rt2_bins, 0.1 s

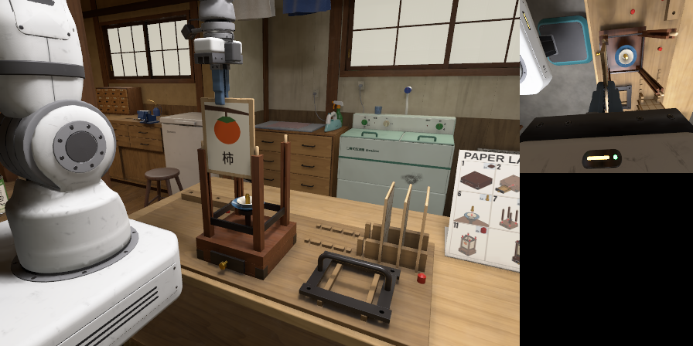R 411 -16 429, 0 0 -100, 100 1 0, 5. Base. Camera -166 -444 482, 83 48 -30, 50 -87 -2

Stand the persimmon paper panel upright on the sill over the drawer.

0 128 128 108 128 128 128 255 128 128 128
